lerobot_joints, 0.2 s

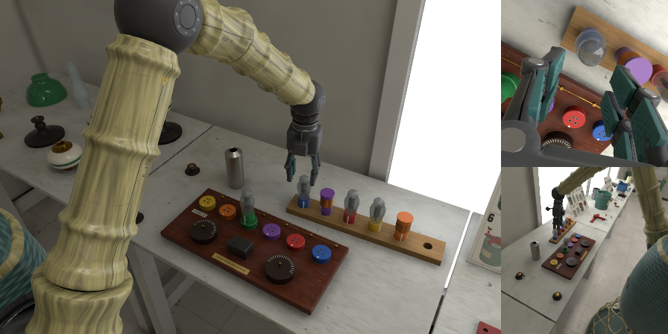R joints 146 1 -8 99 6 -48 -21, 759 -300 157, 0 0 -100, 17 -99 -1, 49. Torso joints 486. Camera -33 -620 852, 67 41 -62, 48 -87 -5
{"j1.pos": 146.3, "j2.pos": 0.6, "j3.pos": -8.3, "j4.pos": 99.3, "j5.pos": 5.9, "j6.pos": -47.6, "j7.pos": -21.0, "grip.pos": 44, "t1.pos": 485.8}

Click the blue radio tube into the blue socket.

{"j1.pos": 144.3, "j2.pos": 0.6, "j3.pos": -8.1, "j4.pos": 97.6, "j5.pos": 6.0, "j6.pos": -47.2, "j7.pos": -20.7, "grip.pos": 44, "t1.pos": 485.7}
